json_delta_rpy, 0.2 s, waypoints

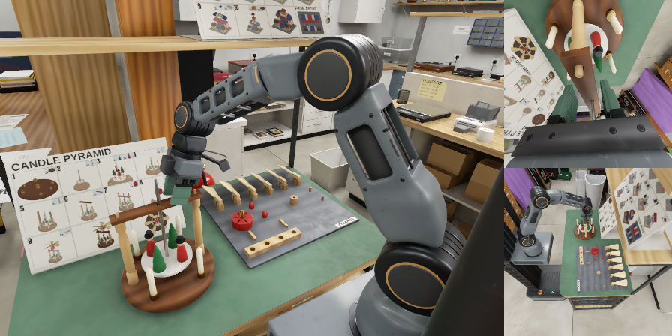R 489 274 239, -4 34 -94, -100 -9 1, 40. Base. Camera -103 389 622, 78 -42 -47, -47 -88 2

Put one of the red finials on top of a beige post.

{"arm": {"position": {"x": 0.0, "y": 0.1, "z": 6.9}}}
